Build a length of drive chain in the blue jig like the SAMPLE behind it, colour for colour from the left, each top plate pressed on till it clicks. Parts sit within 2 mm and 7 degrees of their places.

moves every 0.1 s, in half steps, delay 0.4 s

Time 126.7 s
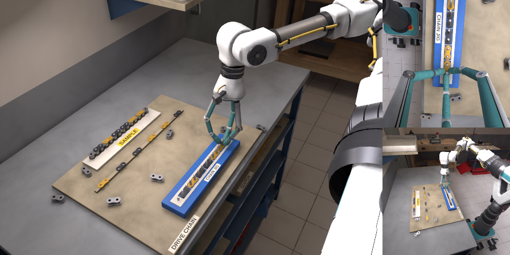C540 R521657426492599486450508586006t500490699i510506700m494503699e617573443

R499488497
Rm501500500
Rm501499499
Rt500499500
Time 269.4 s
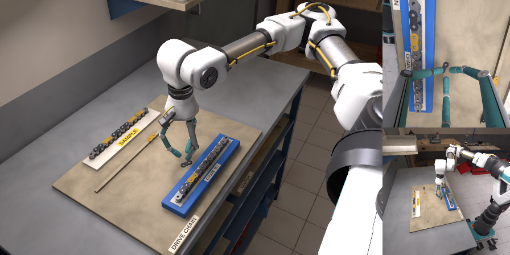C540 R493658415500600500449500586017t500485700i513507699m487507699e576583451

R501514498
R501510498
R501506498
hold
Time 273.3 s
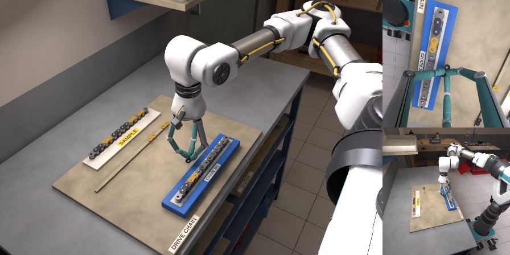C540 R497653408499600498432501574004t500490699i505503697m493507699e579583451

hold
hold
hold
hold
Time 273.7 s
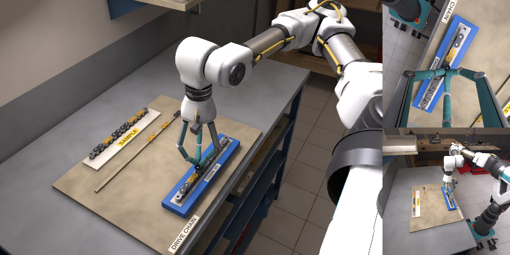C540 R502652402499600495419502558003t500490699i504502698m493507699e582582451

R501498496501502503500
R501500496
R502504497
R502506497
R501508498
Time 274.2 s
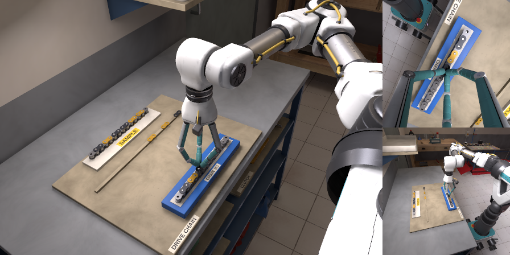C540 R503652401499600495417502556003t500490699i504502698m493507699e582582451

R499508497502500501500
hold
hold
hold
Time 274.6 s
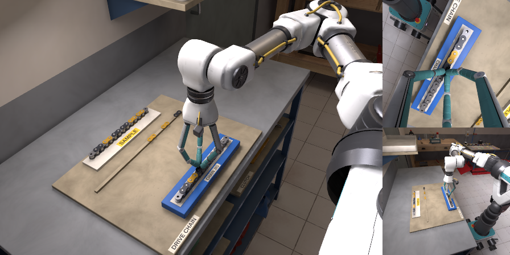C540 R503653401498600495418501557003t500490699i504502698m493507699e583582451

hold
Rt500503499i501500500m502496498
Rt500496499i507504501m496500499
Rt500489500i513508502m490503500
Rt500487501i514508502m488505501
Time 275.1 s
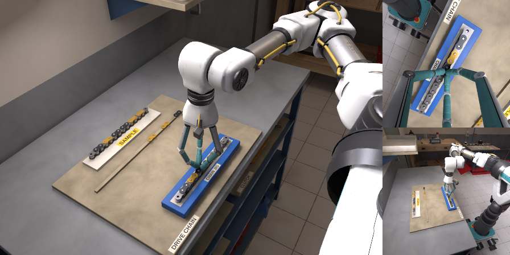C540 R502654401497600495418500557003t500490699i504502698m493507699e583583451

Rt500491501
hold
hold
hold
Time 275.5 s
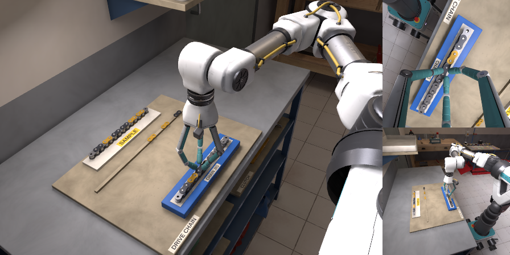C540 R502654401497600495418500557019t500483699i513508699m487508699e583583451

R501494498
R501488503
R495484521
R489486548
R480490578501500498500
R474494608
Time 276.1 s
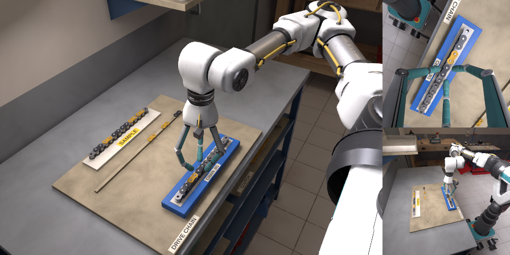C540 R502654401497600495418500557032t500477700i519511700m481511700e583583451

R469496627504500498500
R466496637e514502500
R465498641506498499500
R466498644
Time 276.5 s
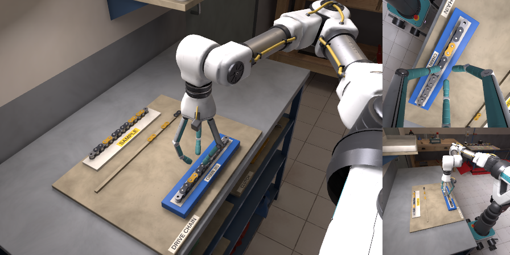C540 R501652407497600495418500557032t500477700i519511700m481511700e585583451

R464498643
R465498641506500499500
R467504640
R467514635506500499500e461504500
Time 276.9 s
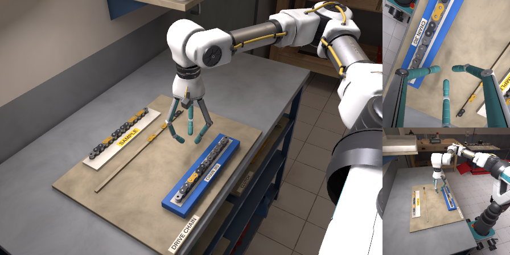C540 R496652428499600496418501557032t500477700i519511700m480511700e586583451

R471524619
R478526592
R486520559
R494510530504498501500
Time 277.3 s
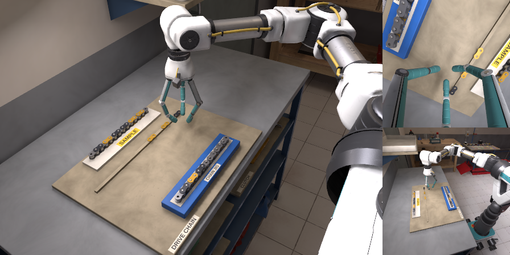C540 R490652452499600498417501556032t500477700i519511700m480511700e582584451

hold
R499498502503500499500
hold
hold
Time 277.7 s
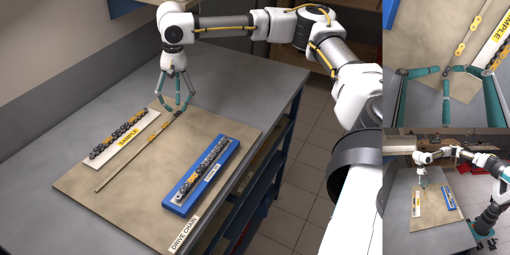C540 R486656468500600499417501556032t500477700i519511700m480511700e577585451

hold
R499508497t500506500i495497500m504497500
R498518496
R498526496t500506500m505497500
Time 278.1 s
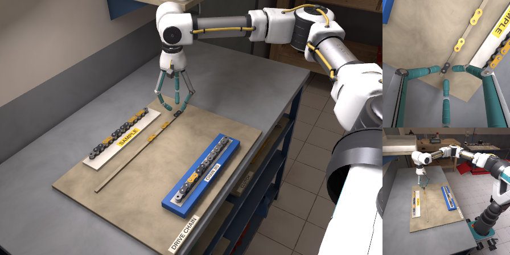C540 R486657470500600500417500556032t500477700i519511700m480511700e576585451

R498526496t500506500i495497500m505498500
R498520496t500506500i495497500m505498500
R499512497t500506500m505498500
Rt500506500i495497500m504497500
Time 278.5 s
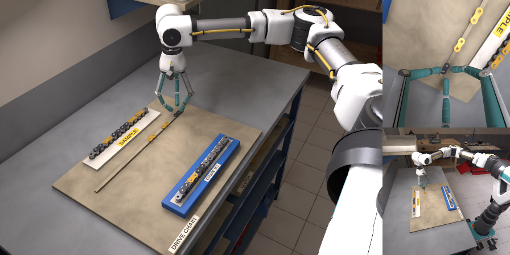C540 R485659470500600500417500556023t500483700i515509700m484509700e576586451

Rt500505500i495497500m504497500
Rt500506500i499499500m504497500
Rt500504498i495497497m504497498
Rt500506497i493496496m506496497
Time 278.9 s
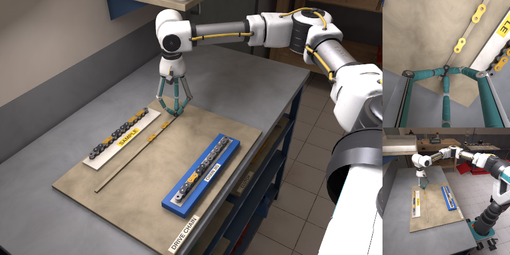C540 R485662470500600500417500556011t500489700i510506700m490506700e575587451

hold
Ri496496499
hold
hold
R502488494
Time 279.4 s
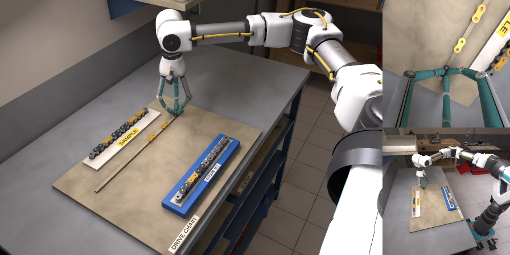C540 R485662470500600500417500556007t500490700i507506699m492506700e575587451

R505474486
R512450465
R523434438
R534440409e539476500
R541456388
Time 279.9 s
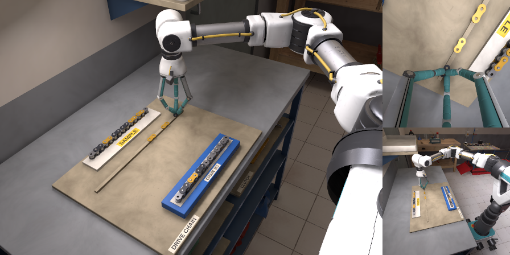C540 R485662470500600500417500556003t500491699i503502698m492507700e575587451

R545476375
R548488370
R548494370
R549496369
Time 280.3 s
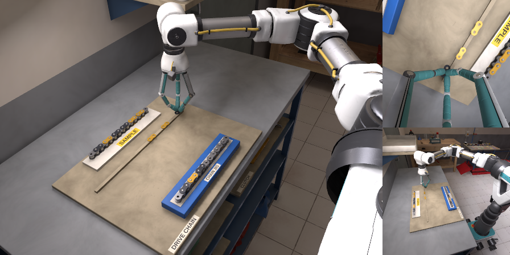C540 R488654463500600500417500556003t500491699i503502698m492507700e580585451

R549496369
R549498369e518496498
R547498372e513494499
R544500380e506492499
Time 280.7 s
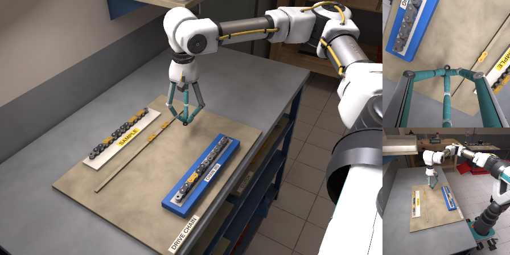C540 R495651443500600501417499556003t500491699i503502698m492507700e586584451

R537502401
R527502426
R516502455
hold
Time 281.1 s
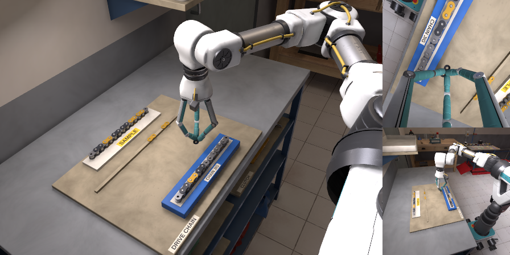C540 R502651423500600501417499556003t500491699i503502698m492507700e589583451

hold
hold
hold
R501500496500498500500
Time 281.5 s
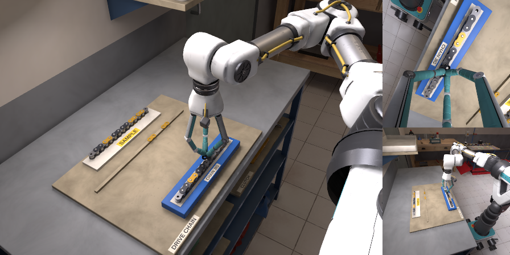C540 R507652410500600501417500556003t500491699i503502698m492507700e588582451

R502502494
R503504495
R502506497500498500500
R501508498
R499508497
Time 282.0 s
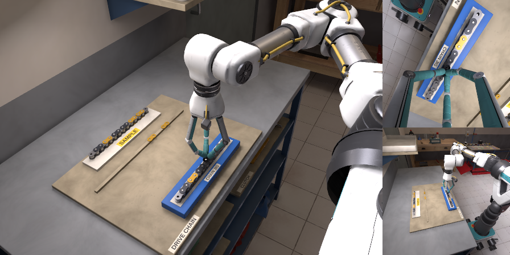C540 R508652409500600500417500556003t500491699i503502698m492507700e588582451

hold
hold
hold
hold
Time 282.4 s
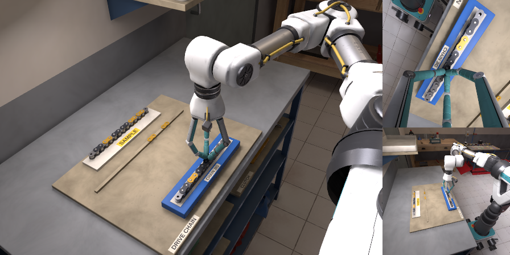C540 R508654409500600500416500555003t500491699i503502698m492507700e589583451

Rt500503499i501500500m503496498
Rt500496500i508504501m497499499
Rt500489500i514508501m491503500
Rt500487501i515509502m489505501
Ri514508502m491505501
Rt500496500
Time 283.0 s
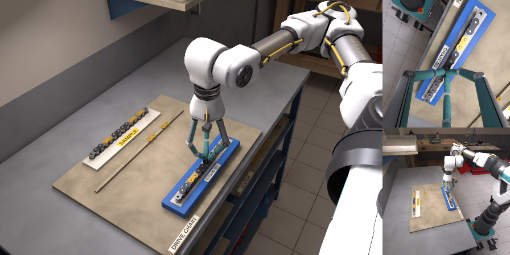C540 R508654409500600500416500555003t500491699i504502698m492507699e588583451

Ri502501500
hold
R502494497
R501488498i499499500
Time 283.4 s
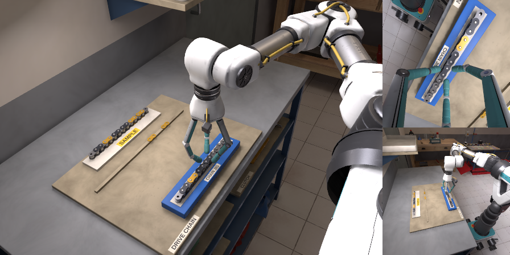C540 R508654408500600500416500555032t500478700i520512700m481511700e588583451

R493484503
R482484512
R459488528
R431492550
R410496567
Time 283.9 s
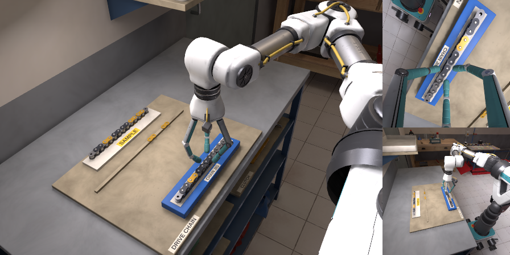C540 R508654408500600500416500555033t500477699i521512700m480512700e588583451

R394498580e437498500
R388498585e425498497
R384498587e421498494
R385504586502502501500e416500491
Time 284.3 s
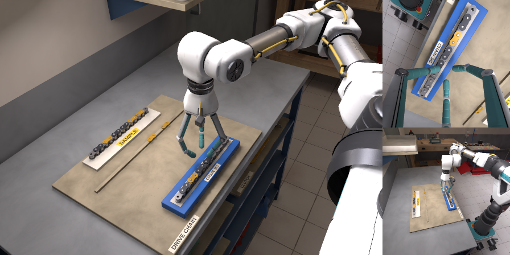C540 R503652412500600500416500555033t500477699i520511700m480512700e585583451

R388516585
R403524574
R424526557
R451520536
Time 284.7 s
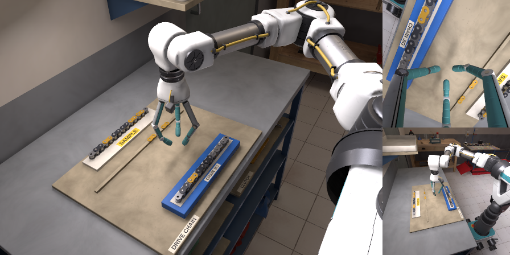C540 R485652426501600499416501555033t500477699i520511700m480512700e573582451

R473510518503500502500
hold
hold
hold
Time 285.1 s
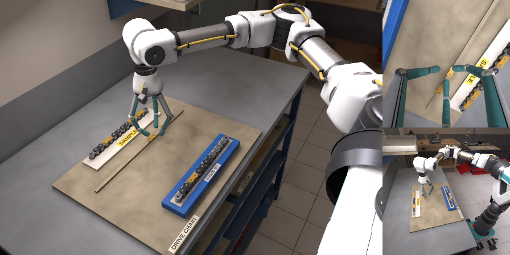C540 R469655438501600499417501556033t500477699i520511700m480512700e560583449

hold
R502508497t500505500i495497500m505497500
R502520497
R502526497i495497500m505497500
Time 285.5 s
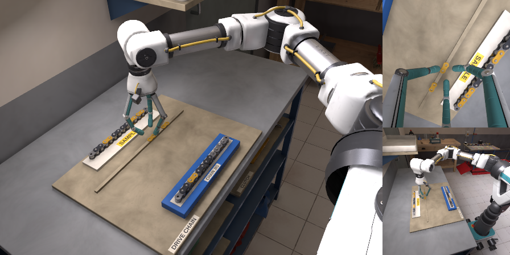C540 R465657441500600500417500556033t500477699i520511700m480512700e557584448

R502526497t500505500i495497500m505497500
R502518497i495497500m505497500
R502512497t500505500i495497500m505497500
Rt500505500i495497500m505497500
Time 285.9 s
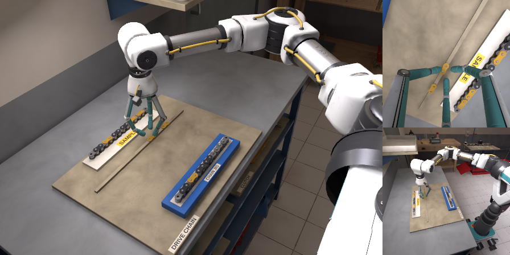C540 R466659441500600500417500555023t500482699i516509700m484509700e557585448

R499502497t500505500i495497500m505497500
Rt500505500i495497500m505497500
Rt500505500i499500499m502499499
Rt500503499i495497498m505496498
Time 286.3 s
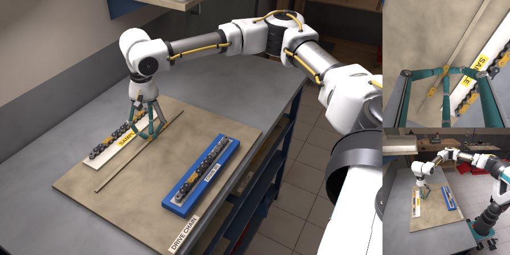C540 R466662441500600500417500555012t500487699i510506700m490506700e558587449

Rt500504498i493495497m507495497
Rt500504498i493495497
Rm507495497
R502500497
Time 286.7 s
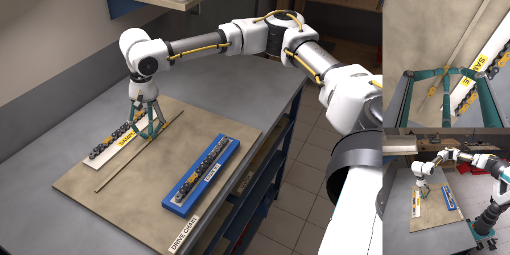C540 R466662441500600500417500556008t500490700i509506700m492506701e557587448

R503490495
R510474492
R530452482e528476505
R555434470
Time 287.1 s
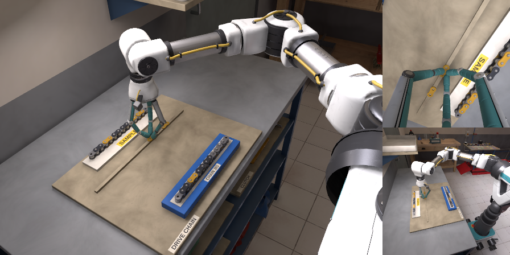C540 R466662441500600500417500556005t500489699i504504699m492506700e557587448

R581438456
R601456446498502499500
R612476439
R616488437
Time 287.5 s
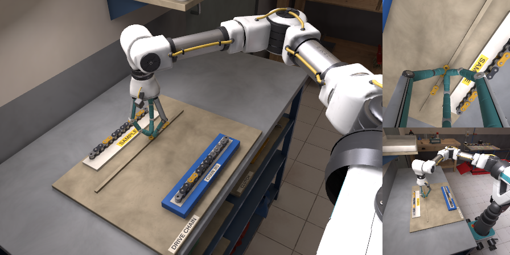C540 R468658440500600500417500556003t500489699i504504698m495505700e559586449

R618494435e599500505
R618496435
R615498436
R610500440
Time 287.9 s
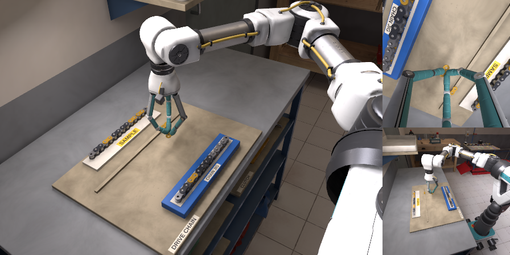C540 R483652432500600500417500556003t500489699i504504698m495505700e571582451

R587502451499502497500
R564502464
R538502477
hold
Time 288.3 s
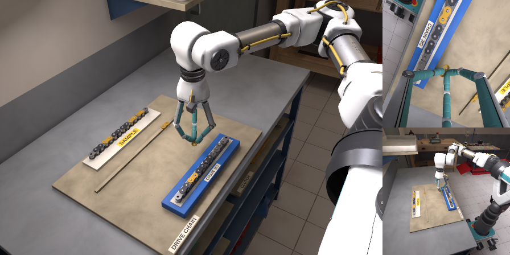C540 R502651422500600500417500556003t500489699i504504698m495505699e587583451

hold
R502498497498500499500
hold
hold
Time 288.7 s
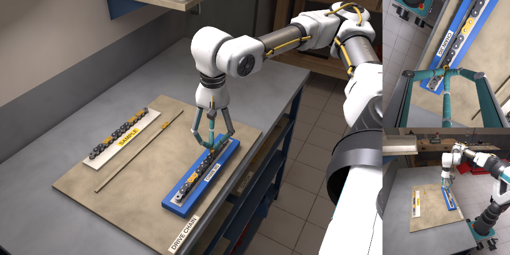C540 R512652417500600500418500557003t500489699i504504698m495505699e596584450

R499500497501500498500
R499502497502500497500
R499504497
R499506497
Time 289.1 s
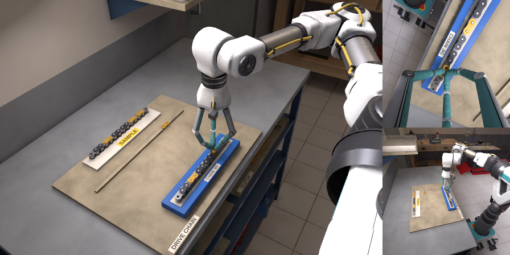C540 R513652417501600499418501557003t500489699i504504698m495505699e597584450

R499506497
R499506497
hold
hold
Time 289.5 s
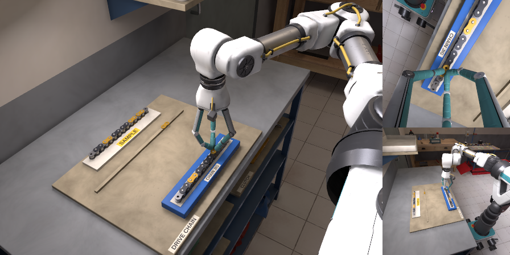C540 R512653417502600500418502557003t500489699i504504698m495505699e596584450

hold
hold
Rt500503499i499498499m502497498
Rt500497499i506502500m496501499
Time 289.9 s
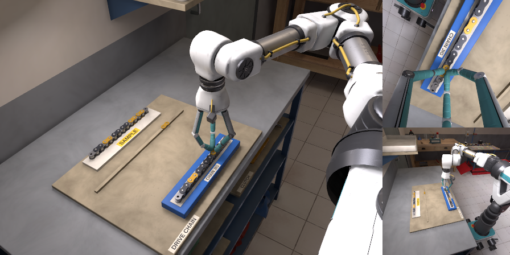C540 R512654417502600500418502557003t500489699i504504698m495505699e595585451

Rt500491500i513506501m488505500
Rt500489500i515508501m486507500
Rt500491501m489506501
hold
hold
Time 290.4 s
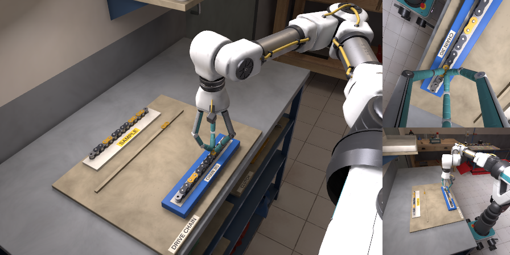C540 R512654417502600500418502557004t500489699i505504698m494505699e595585451

hold
R501494498
R497488501
R486484513
R468486532
R446490553499498502500e474492502
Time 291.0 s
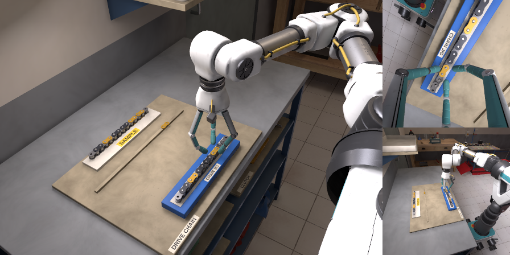C540 R512654417502600500418502557033t500477700i520512699m480512700e595585451

R428494572
R416496586501498503500
R412496592
R410498596
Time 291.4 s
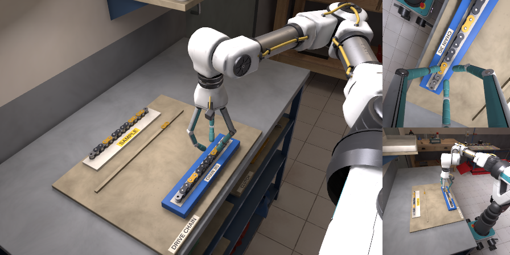C540 R511652419502600500418502557033t500477700i520512699m480512700e594584451

R408498594
R409504593502498504500e431498498
R411516590
R424524579
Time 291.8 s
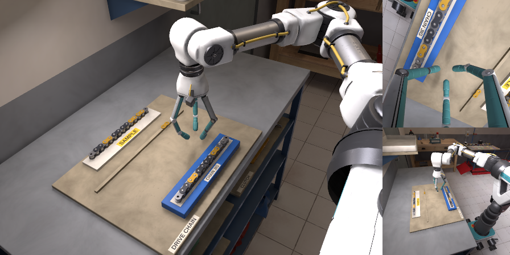C540 R498652431502600499417502556033t500477700i520512699m480512700e587583451

R441526561
R460522540
hold
hold
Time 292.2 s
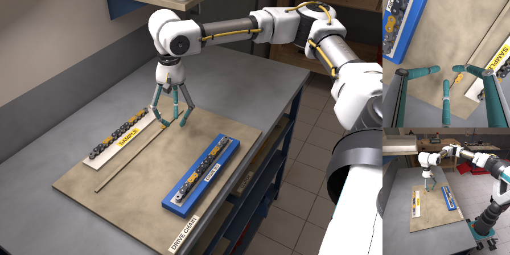C540 R484653447501600499417501556033t500477700i520512699m480512700e575583451

hold
hold
hold
R499508497t500506500i496498500m504497500
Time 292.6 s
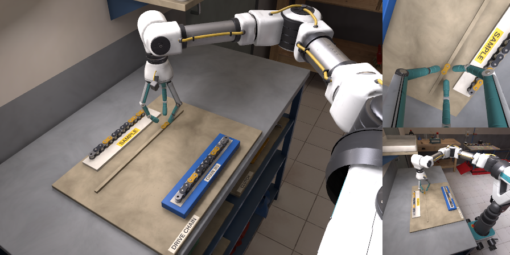C540 R476657455501600499417501556033t500477700i520512699m480512700e568585450

R499518497502500501500
R501524498t500506500m504497500
R501524498t500506500i497498500m505498500
R501518498t500506500i497498500m505498500
R501512496t500506500i497498500m505498500
